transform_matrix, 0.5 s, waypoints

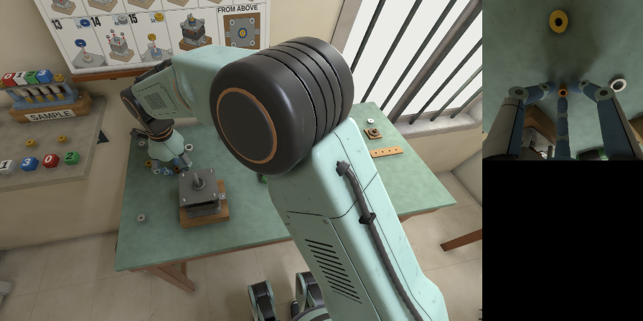R 455 313 23, 0 0 -100, 49 -87 0, 26, tips 0 -21 146, 18 11 147, -18 10 147. Base. Camera 54 196 571, 57 -12 -81, -20 -98 0
matrix: 0.871 0.491 -0.004 0.455 0.491 -0.871 -0.002 0.313 -0.004 0.000 -1.000 0.023; gripper: 0.026; thumb: 0.000 -0.021 0.146; index: 0.018 0.011 0.147; middle: -0.018 0.010 0.147
base: 0.000 0.000 0.000

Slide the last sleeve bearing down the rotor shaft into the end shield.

matrix: 0.871 0.491 -0.003 0.455 0.491 -0.871 -0.002 0.313 -0.004 0.000 -1.000 0.023; gripper: 0.011; thumb: 0.000 -0.014 0.146; index: 0.010 0.006 0.146; middle: -0.010 0.006 0.146
